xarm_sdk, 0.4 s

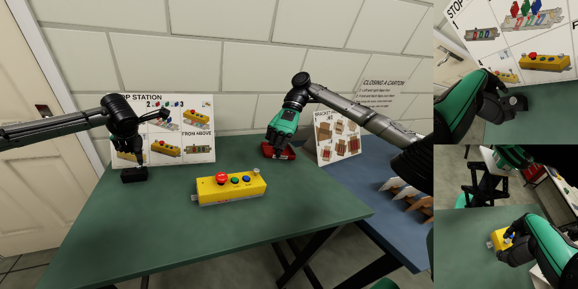R 441 -385 1033, 1 1 -100, -56 83 0, 16, tips 15 25 125, 15 68 125, 6 43 74, -10 40 66, -21 39 60. L 617 61 982, 0 -1 -100, -96 -27 1, 23, tips 15 -20 125, 15 -71 126, 6 -44 75, -10 -41 66, -21 -39 59. Base. Camera 152 -33 1297, 78 -33 -53, -36 -93 5
right.set_servo_cartesian([440.9, -385.0, 1033.1, 179.9, 0.5, -146.1])
right.set_gripper_position(138)
right.move_thumb(14.7, 25.3, 124.7)
right.move_index(15.5, 68.5, 125.5)
right.move_middle(6.0, 43.3, 73.9)
right.move_ring(-10.1, 40.0, 66.0)
right.move_little(-21.1, 39.2, 59.6)
left.set_servo_cartesian([617.1, 61.3, 982.0, 179.7, -0.4, -74.1])
left.set_gripper_position(201)
left.move_thumb(15.3, -19.7, 124.6)
left.move_index(15.4, -71.2, 125.8)
left.move_middle(6.1, -43.5, 74.7)
left.move_ring(-9.7, -40.6, 66.0)
left.move_little(-21.4, -39.2, 59.3)
base.move(0.0, 0.0, 0.0)

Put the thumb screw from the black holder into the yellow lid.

right.set_servo_cartesian([441.0, -385.1, 1033.0, 179.9, 0.5, -146.1])
right.set_gripper_position(137)
right.move_thumb(14.8, 25.2, 124.7)
right.move_index(15.3, 68.1, 125.4)
right.move_middle(6.0, 43.3, 73.7)
right.move_ring(-10.2, 40.3, 66.0)
right.move_little(-21.5, 39.1, 59.8)
left.set_servo_cartesian([621.1, 68.4, 980.6, 179.7, 0.0, -73.4])
left.set_gripper_position(132)
left.move_thumb(15.4, -24.4, 124.6)
left.move_index(15.5, -68.4, 125.8)
left.move_middle(6.1, -43.5, 73.7)
left.move_ring(-9.8, -40.7, 66.2)
left.move_little(-21.3, -39.2, 59.3)
